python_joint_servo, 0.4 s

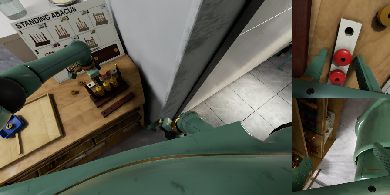R joints -15 29 -27 115 60 -69 85, 238 -107 677, 9 56 -82, -63 -61 -48, 110. L joints 75 14 -90 49 100 -84 -5, 589 149 755, 0 -1 -100, 91 41 0, 50. Torso joints 308. Camera 139 -16 1323, 44 -11 -89, -25 -97 0
right.servo_j([-0.257, 0.501, -0.474, 2.014, 1.051, -1.213, 1.481])
right.gripper.move(0.110)
left.servo_j([1.304, 0.246, -1.563, 0.851, 1.752, -1.469, -0.080])
left.gripper.move(0.050)
torso.move(0.308)

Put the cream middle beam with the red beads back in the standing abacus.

left.servo_j([1.304, 0.241, -1.561, 0.841, 1.754, -1.470, -0.081])
left.gripper.move(0.019)
